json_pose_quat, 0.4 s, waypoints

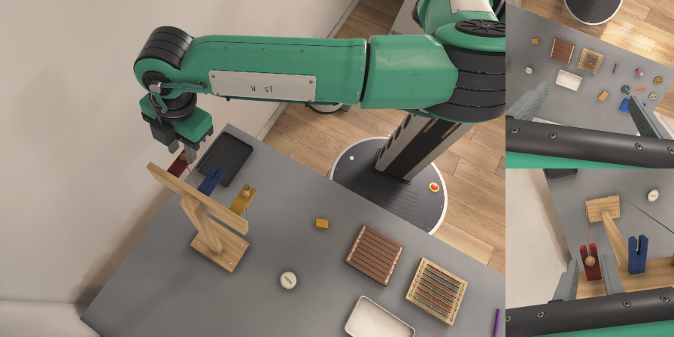R 566 -621 1273, 17 -3 -99, 17 98 0, 31. L 418 40 1463, 0 0 -100, 0 100 0, 110. Camera 770 -394 1836, -36 -15 -92, -38 93 -1
{"right": {"position": [0.566, -0.621, 1.273], "rotation": [0.086, 0.087, 0.992, -0.005], "gripper": 0.031}, "left": {"position": [0.418, 0.040, 1.463], "rotation": [0.002, 0.000, -1.000, -0.001], "gripper": 0.110}}

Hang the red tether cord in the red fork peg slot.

{"right": {"position": [0.531, -0.615, 1.311], "rotation": [0.086, 0.087, 0.993, -0.005], "gripper": 0.073}, "left": {"position": [0.417, 0.040, 1.463], "rotation": [0.001, 0.000, -1.000, 0.000]}}
